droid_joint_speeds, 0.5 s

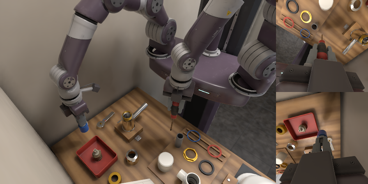R joints 10 33 24 83 0 39 -1, 497 -267 156, 2 -1 -100, -14 -99 0, 10. L joints -41 -2 35 119 0 29 59, 265 11 206, 0 0 -100, 30 -96 0, 29. Torso joints 751. Base. Camera 681 169 725, -55 -44 -71, -60 80 -3

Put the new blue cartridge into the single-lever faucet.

[-0.28, -0.70, 0.19, 0.73, -0.01, -0.23, 0.36, 1.00, 0.00, 0.00, 0.00, 0.00, 0.00, 0.00, 0.00, 1.00, 0.000, 0.000, 0.000, 0.000]
